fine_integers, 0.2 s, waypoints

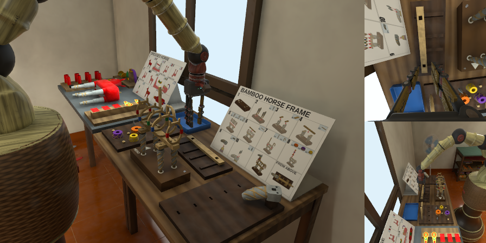R 699 34 851, -1 0 -100, -100 5 1, 37. Base. Camera 109 -818 1320, 48 77 -42, 86 -52 2
69890,3388,85107,21544,-22734,-84,3699,0,0,0

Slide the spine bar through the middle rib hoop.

70263,3800,80798,21924,-22341,-85,3700,-3,-6,1
